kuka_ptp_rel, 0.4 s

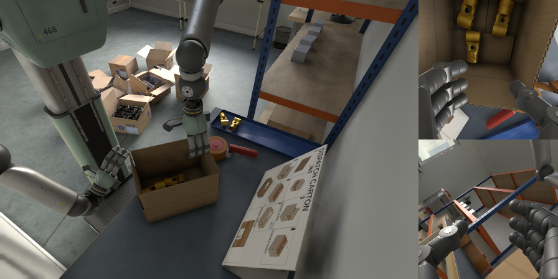R joints 20 26 -83 49 -37 94 11, 268 -50 95, -4 89 46, 43 -40 81, 50, tips 0 -34 145, 23 33 146, 0 33 147, -23 33 147. L joints 92 19 -109 91 -70 0 130, 541 66 218, 4 -3 -100, -85 53 -5, 50, tips 0 35 145, 23 -33 146, 0 -33 146, -23 -33 146. Torso joints 877. Base. Camera 860 -329 776, -38 58 -72, 82 58 4

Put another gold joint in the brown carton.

R: PTP_REL {A1 0.15, A2 -0.34, A3 -0.51, A4 -0.83, A5 0.43, A6 0.67, A7 0.17}
R: GRIP(50.5)
L: PTP_REL {A1 1.01, A2 19.40, A3 -0.93, A4 10.57, A5 2.64, A6 -3.00, A7 -1.02}
L: GRIP(50.1)
SET_torso({t1 1.7})
